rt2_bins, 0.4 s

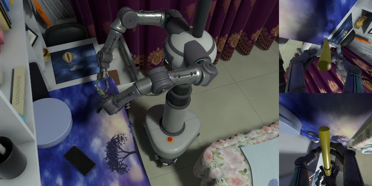R 453 0 862, 34 73 -59, -93 18 -31, 10, tips 0 -11 95, 8 11 96, -8 11 96. L 451 68 910, 5 -76 -65, 54 -53 65, 30, tips 0 21 96, 8 -20 97, -8 -20 97. Camera 508 764 1896, -18 -55 -81, -95 31 1

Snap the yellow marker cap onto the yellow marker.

0 128 128 128 128 128 128 254 128 128 128 128 128 128 128 128 128 129 107 109 127 128 128 163 128 128 128 128 128 128 128 128 128
